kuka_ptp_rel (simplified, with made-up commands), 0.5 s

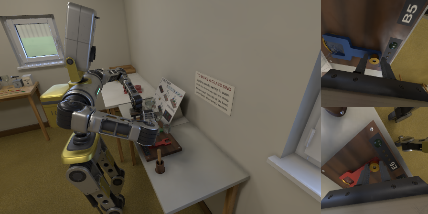R joints 70 10 -102 94 69 -77 8, 353 22 51, 0 0 -100, -99 16 0, 27. L joints 68 66 -107 125 -124 83 -10, 277 318 53, -7 30 -95, -97 -22 1, 37. Torso joints 463. Base. Camera 324 -833 746, 10 88 -46, 99 -14 -5

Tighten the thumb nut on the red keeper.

R: PTP_REL {A1 -5.93, A2 0.80, A3 6.89, A4 0.05, A5 -5.04, A6 -5.77, A7 56.70}
R: GRIP(14.8)
L: PTP_REL {A1 -1.15, A2 11.51, A3 1.50, A4 0.54, A5 4.73, A6 -18.29, A7 -14.27}
SET_torso({t1 -1.0})
